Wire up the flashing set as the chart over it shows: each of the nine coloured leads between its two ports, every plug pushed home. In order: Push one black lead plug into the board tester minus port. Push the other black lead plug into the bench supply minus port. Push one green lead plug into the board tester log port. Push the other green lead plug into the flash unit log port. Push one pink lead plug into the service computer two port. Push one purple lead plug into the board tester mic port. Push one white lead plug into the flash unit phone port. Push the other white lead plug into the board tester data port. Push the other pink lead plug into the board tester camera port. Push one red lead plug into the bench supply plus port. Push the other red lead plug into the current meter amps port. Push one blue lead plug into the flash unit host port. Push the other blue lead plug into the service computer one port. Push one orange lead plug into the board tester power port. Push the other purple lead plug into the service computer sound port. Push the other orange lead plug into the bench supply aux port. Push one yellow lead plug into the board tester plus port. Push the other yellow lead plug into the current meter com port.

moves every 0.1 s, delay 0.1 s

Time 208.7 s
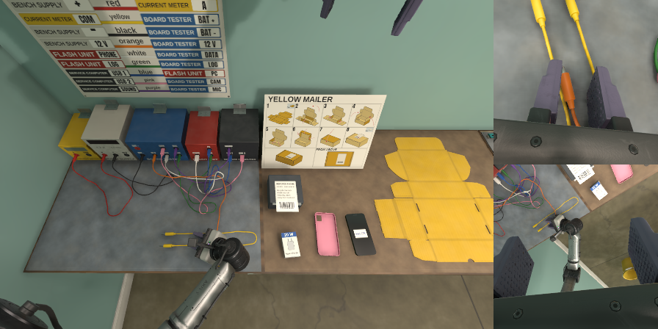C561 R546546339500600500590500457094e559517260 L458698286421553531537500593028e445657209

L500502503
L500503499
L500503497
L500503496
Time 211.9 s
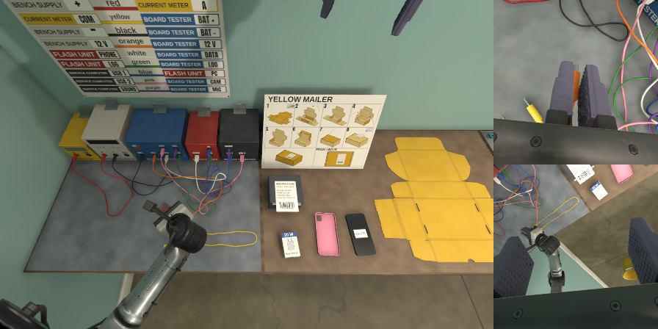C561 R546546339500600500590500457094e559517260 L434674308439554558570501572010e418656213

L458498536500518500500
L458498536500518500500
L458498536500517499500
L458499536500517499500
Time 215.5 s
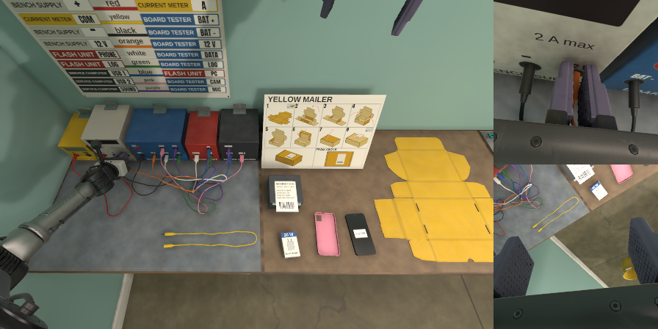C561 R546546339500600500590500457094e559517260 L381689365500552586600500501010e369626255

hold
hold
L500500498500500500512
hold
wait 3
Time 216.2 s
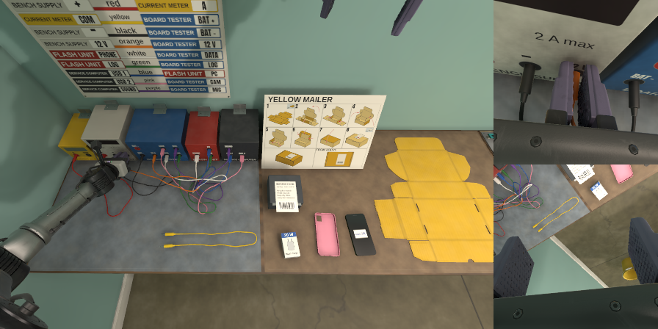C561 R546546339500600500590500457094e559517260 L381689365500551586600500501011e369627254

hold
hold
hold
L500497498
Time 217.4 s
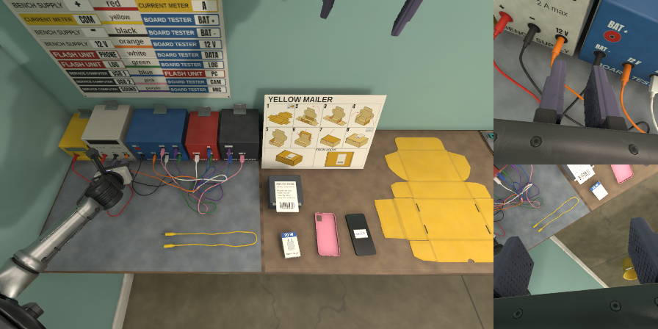C561 R546546339500600500590500457094e559517260 L392673346477552583596500527022e368630237

L529499464500481500500
L529501464500480500500
L530502463500480500500
L530503463500481500500
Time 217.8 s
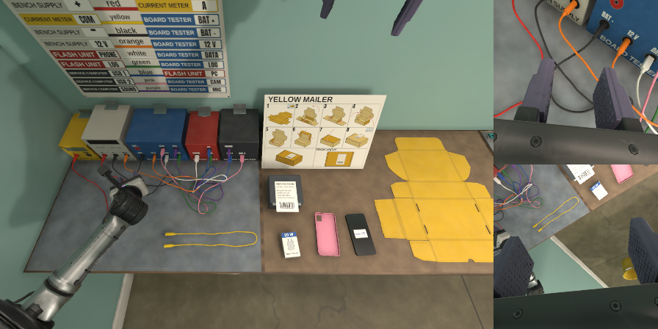C561 R546546339500600500590500457094e559517260 L404672330455552573585500552041e383643226

L530504463500481500500e550524480
L530507463500481500500
L530510463500481499500
L529514464499481500500
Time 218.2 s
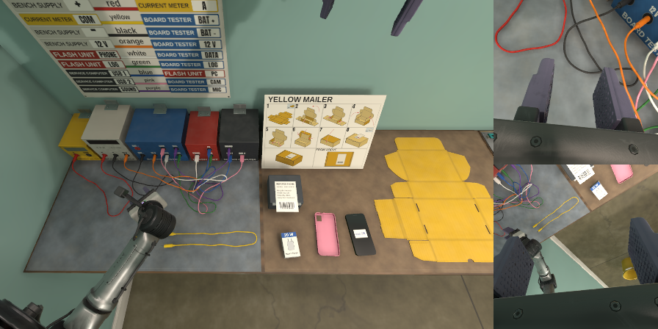C561 R546546339500600500590500457094e559517260 L416675315438552558568500573041e402652218

L528519464499480500500
L528523465500481500500
L527527466500482500500
L522525472499485500500
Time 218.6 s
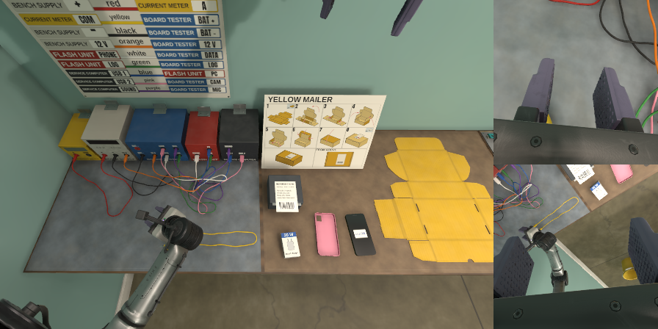C561 R546546339500600500590500457094e559517260 L428683300424553539545500589041e422657211

L515519481499489500500
L508512490500494500500
L503505496
hold
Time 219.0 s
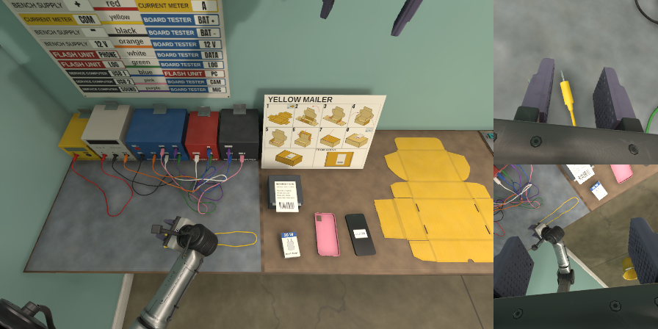C561 R546546339500600500590500457094e559517260 L434690292420553528533500595041e432657208

L500500500
hold
L500504500500500500487
L500509500
L500514501500499499500
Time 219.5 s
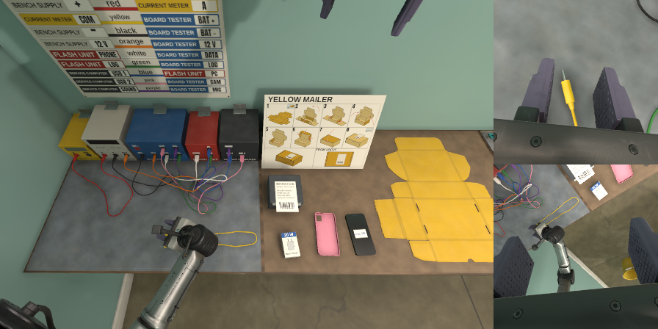C561 R546546339500600500590500457094e559517260 L434691292420553528533500595041e433657208

L500518500
L500518500
L500515500
L500509500
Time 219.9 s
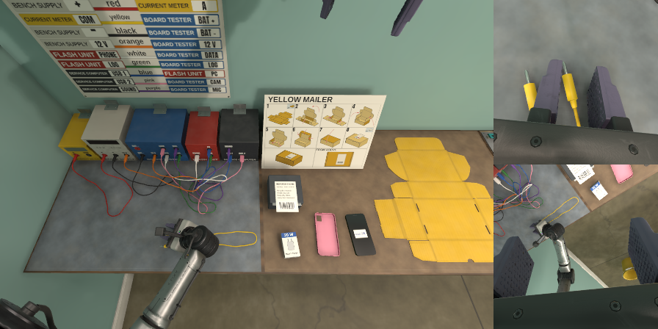C561 R546546339500600500590500457094e559517260 L434698292420553527532500595028e433658209

hold
hold
L500500500500500500472
hold
hold
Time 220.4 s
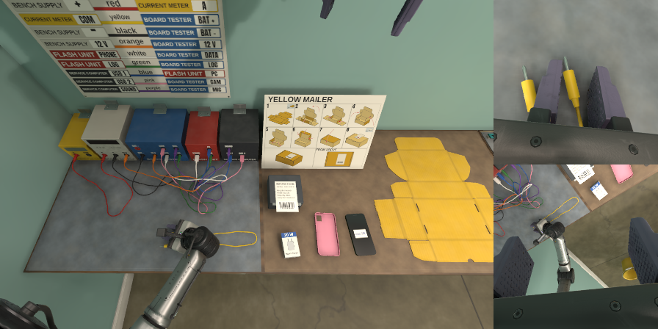C561 R546546339500600500590500457094e559517260 L434700292420553527532500595028e433658209

hold
hold
hold
hold
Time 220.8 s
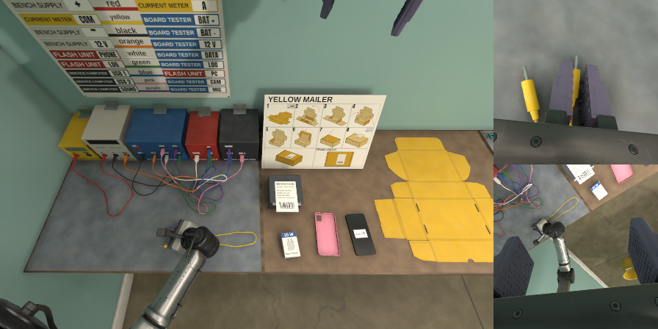C561 R546546339500600500590500457094e559517260 L434700292420553527532500595010e434658209

hold
L500493501
L499484503500502500500
L495472509500506500500
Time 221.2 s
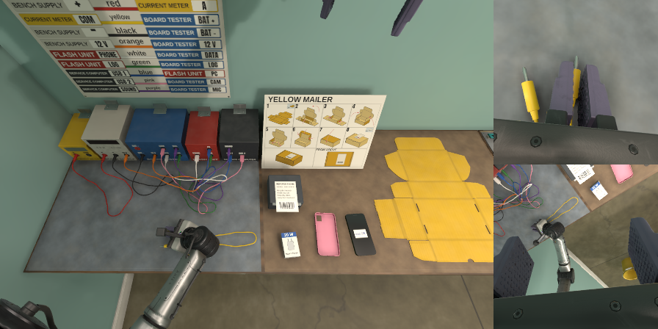C561 R546546339500600500590500457094e559517260 L434697293420554528533500594010e433657209

L490463515500510500500
L485460522500514501500
L483463526500517501500
L482470529500518500500
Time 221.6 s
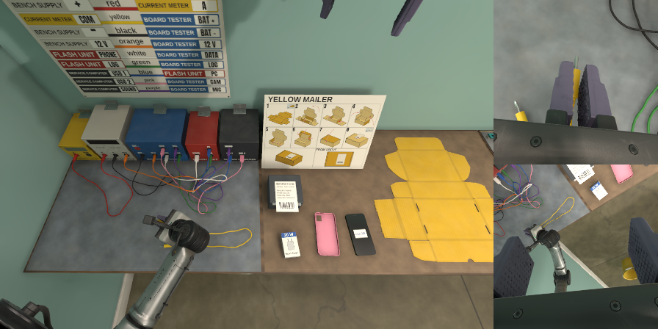C561 R546546339500600500590500457094e559517260 L428681301427554542550500587010e422657210

L481477529500518500500
L481484530501518500500
L481489531501519500500
L480494531500519500500
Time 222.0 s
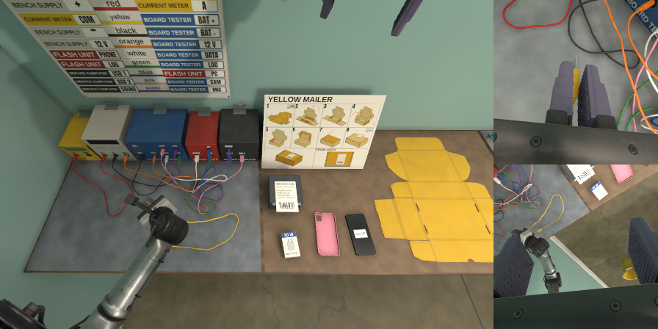C561 R546546339500600500590500457094e559517260 L420674314441553560571500570010e406654216

L480497531500518500500
L480498531500518500500
L480498531500519500500
L480498531500519500500
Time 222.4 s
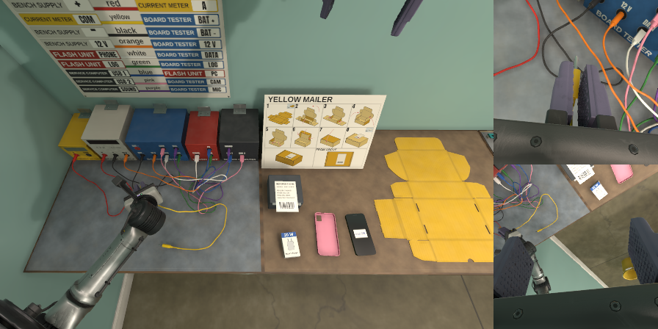C561 R546546339500600500590500457094e559517260 L413673326456553572586500552010e393648222

L480498531500518499500
L481499531500518499500
L480499532500518500500
L478500533500519500500
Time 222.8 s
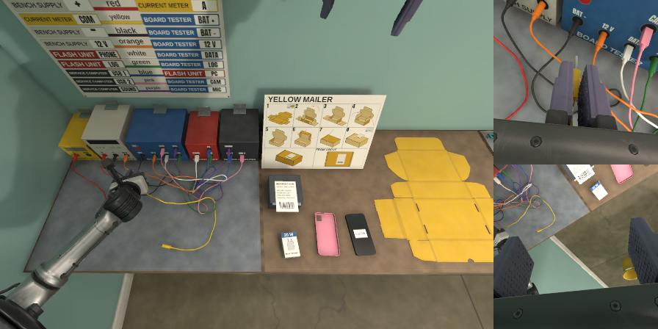C561 R546546339500600500590500457094e559517260 L405672339477553581596500527010e376637230

L478502534500518500500
L484510531500515500500
L493517526500511500500
L499515521500506500500
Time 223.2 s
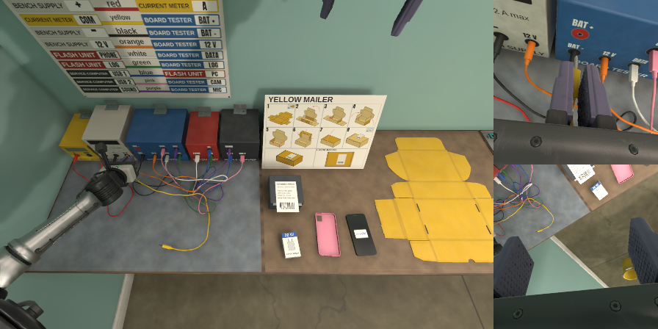C561 R546546339500600500590500457094e559517260 L397676354499553585600500502010e365624245

L500507516
L500502509
hold
hold
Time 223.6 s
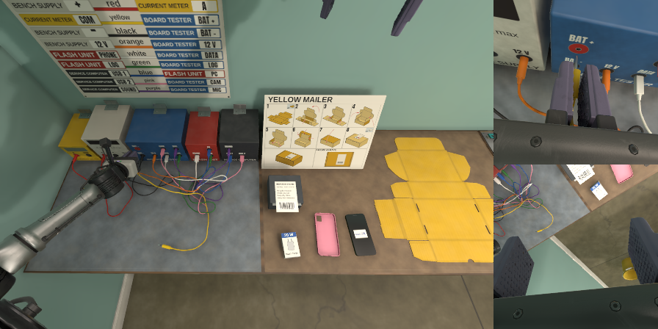C561 R546546339500600500590500457094e559517260 L397678358500553585600500500010e366625249

hold
hold
L500499503
L501498506500501500500
L501498508
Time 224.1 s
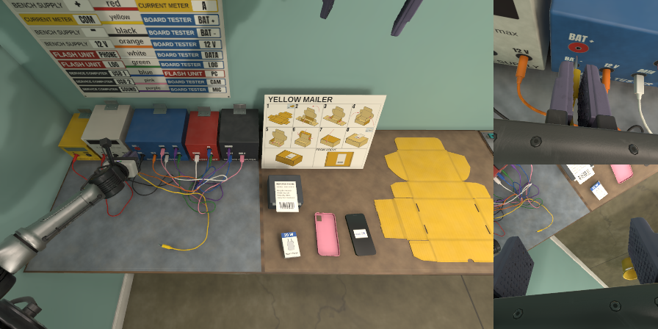C561 R546546339500600500590500457094e559517260 L397678359500553585600500500010e366625250

L500499508
L499499509
L500497511
L500496513
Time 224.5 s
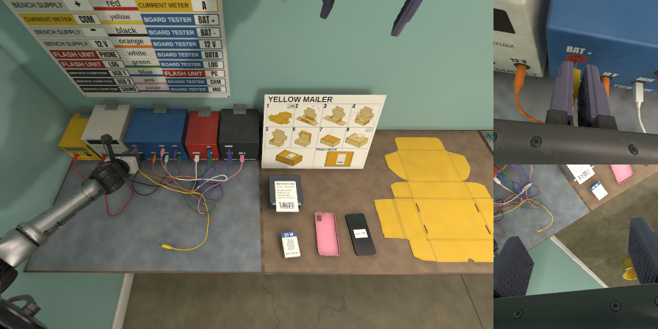C561 R546546339500600500590500457094e559517260 L397678362500554584600500499010e366624253

L500495515
L500495514e504502508
L500494516e506504507
L500494515
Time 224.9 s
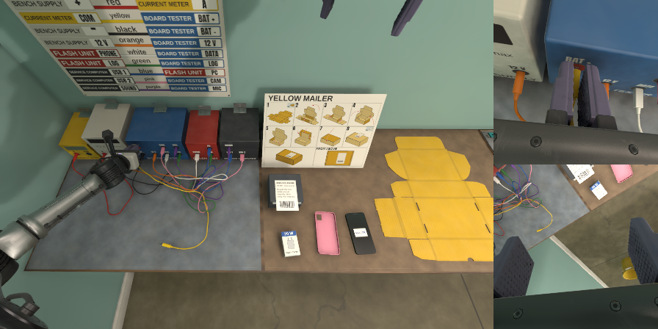C561 R546547339500600500590500457094e559517260 L397677365501555584600500499010e366622257

hold
L500495509
L500497505
L500498501
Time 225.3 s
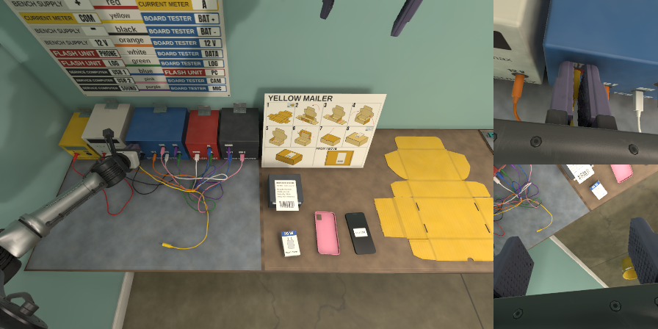C561 R546547339500600500590500457094e559517260 L397677365500555583600500500010e367623257

L500500498
L501500497
hold
hold
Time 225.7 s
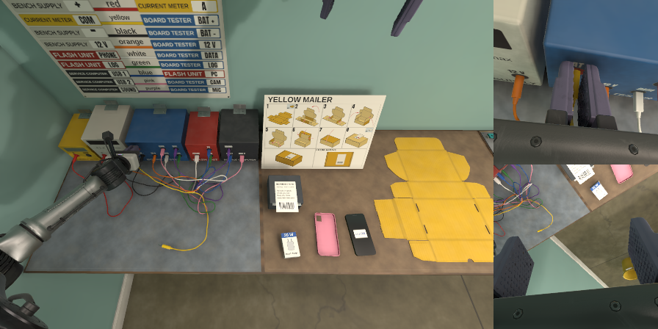C561 R546546339500600500590500457094e559517260 L397678365500553585600500500010e367625255

L501500498500500500513
hold
hold
L500500497
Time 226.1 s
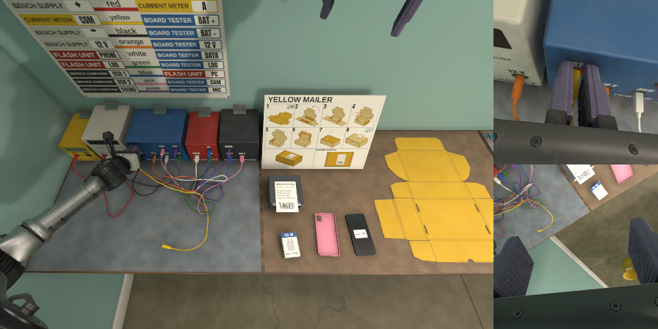C561 R546546339500600500590500457094e559517260 L397678364500553585600500500019e367625254

hold
hold
L500499500
L501494495
L502488488499499500500
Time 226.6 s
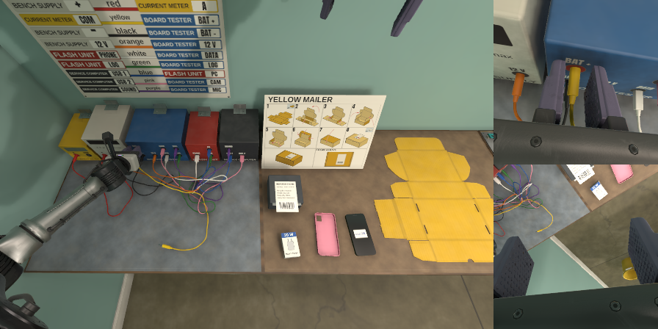C561 R546546339500600500590500457094e559517260 L397677364500553585600500500023e367625254

L507487475499494500500
L513489463500488500500
L519496455500483500500e519531459
L520500454500481500518
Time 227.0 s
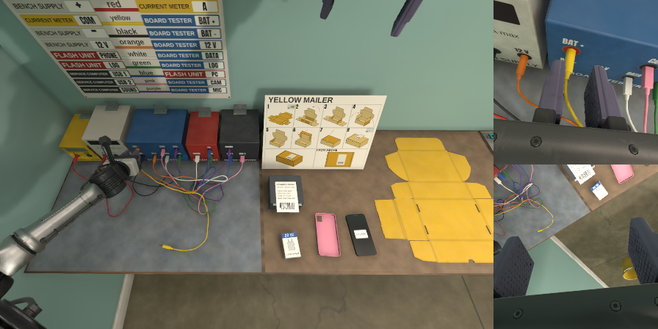C561 R546546339500600500590500457094e559517260 L400672354493554584600500508023e366626246

L521502454500480500500
L521502454501480500500
L522502453501480500500
L522503452500480500500
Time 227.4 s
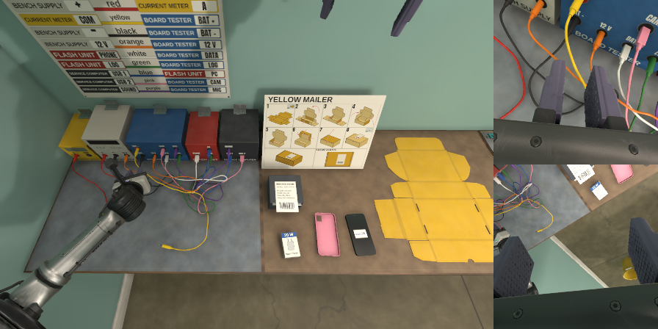C561 R546546339500600500590500457094e559517260 L408672335470553579594500535025e378639230

L522503452500480500500
L522504452500480500500
L522507452500480500500e548518466
L522511452500480500500e549514467
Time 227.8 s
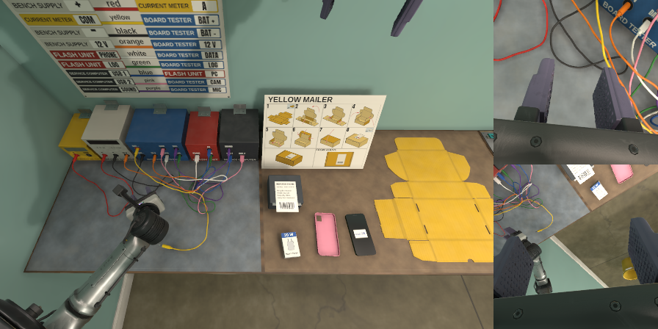C561 R546546339500600500590500457094e559517260 L417673315449553568580500560041e395649216

L523517452500480500500
L522521454500480501500
L520526457499481501500
L519529460500483500500
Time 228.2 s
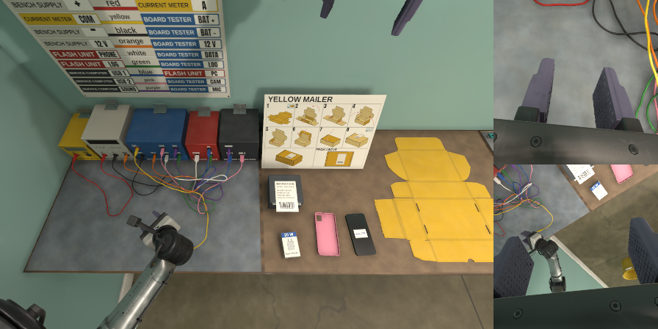C561 R546546339500600500590500457094e559517260 L426679295432553550559500580041e414653202

L514524470500487500500
L509517481500491500500
L504508492
L501503498
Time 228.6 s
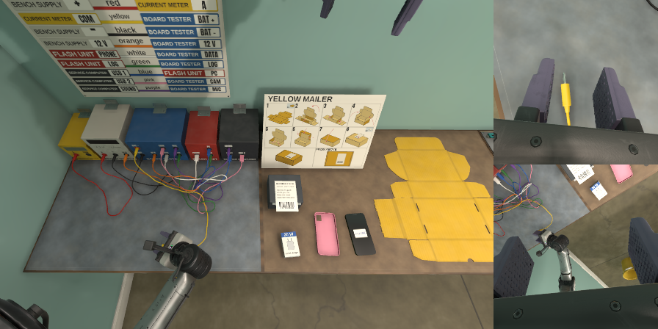C561 R546546339500600500590500457094e559517260 L433689282423553536543500591041e426653196

hold
hold
L500506501499500500484
L500512501
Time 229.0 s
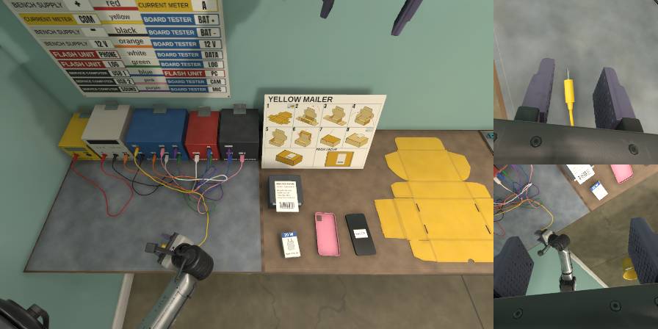C561 R546546339500600500590500457094e559517260 L433690281423553535542500591041e427653196

L500517501500499500500
L500518501
L500516501
L500512500
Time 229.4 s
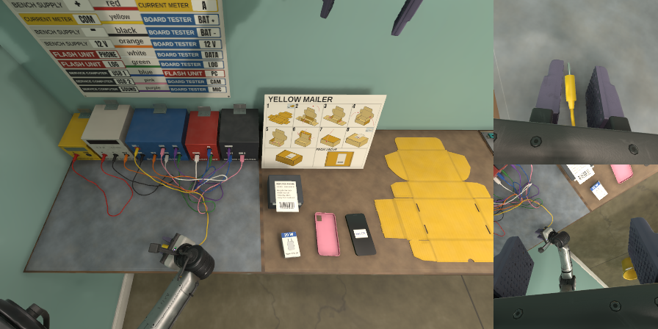C561 R546546339500600500590500457094e559517260 L433696282423553534541500591025e428653197

L500507499
hold
hold
L500500500500500500476
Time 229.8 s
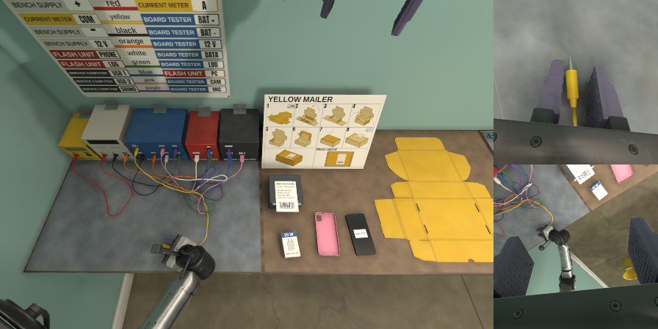C561 R546546339500600500590500457094e559517260 L433700282423553534541500591025e428654198

hold
hold
hold
hold
hold
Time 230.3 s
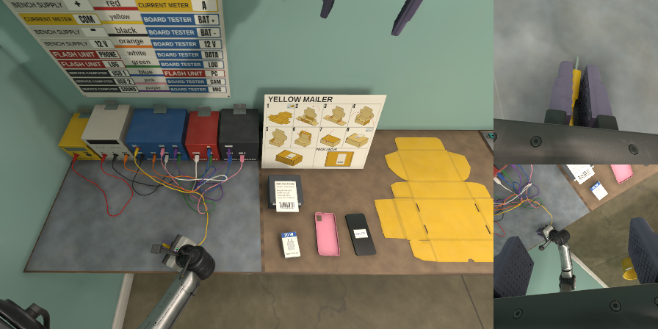C561 R546546339500600500590500457094e559517260 L433700282423553534541500591010e428654198

hold
hold
L499491501
L497481503500501500500
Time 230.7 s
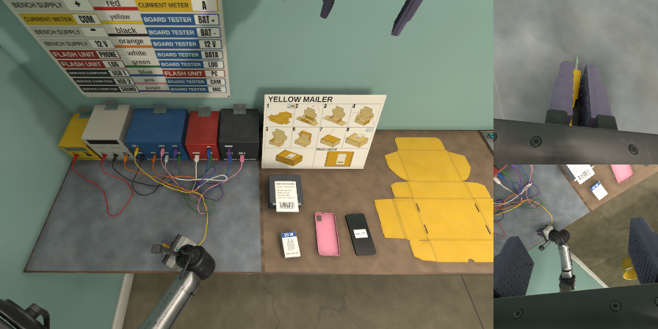C561 R546546339500600500590500457094e559517260 L433699282423553534541500591010e428654198

L487471510500505500500
L476464518500510500500
L467462526500513500500
L463466529500514500500
